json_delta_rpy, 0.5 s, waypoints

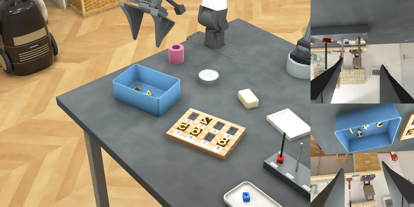R 385 -270 164, 62 12 -78, -19 98 0, 75. L 348 295 94, 87 -13 -48, 26 94 21, 75. Camera 1136 585 797, -54 -59 -60, -72 69 -4

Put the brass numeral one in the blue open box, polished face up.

{"done": true}
